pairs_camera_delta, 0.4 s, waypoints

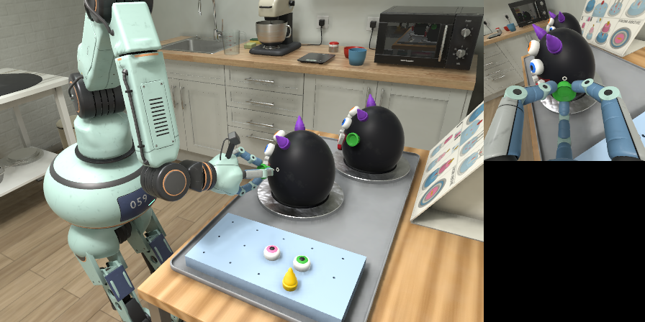R 45 23 864, 76 -5 65, 34 88 -33, 28, tips 0 -21 145, 18 11 146, -21 12 146. Base. Camera 561, -4 -88 -47

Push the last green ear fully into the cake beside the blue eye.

position x=+10 y=-1 z=+7 rotation rx=+0.0 ry=+0.2 rz=+0.1 grip=-15 thumb thumb_x=+0 thumb_y=+26 thumb_z=-14 index index_x=-33 index_y=-18 index_z=-24 middle middle_x=+34 middle_y=-18 middle_z=-24 | base forward=+0 left=+0 turn_left=+0.0
